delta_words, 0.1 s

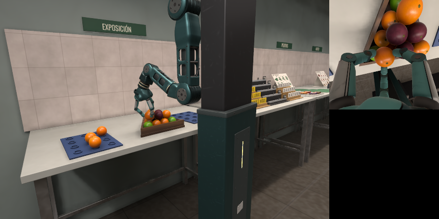R -99 212 1002, 17 96 21, 98 -17 1, 46, tips 0 -30 152, 27 16 152, -28 16 152. Base. Camera 323, -1 19 98, 100 4 0

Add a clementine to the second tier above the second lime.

R right 5 down 7 away 6 tipaway 0 close 15t500507498i491493497m509492497 B500500500
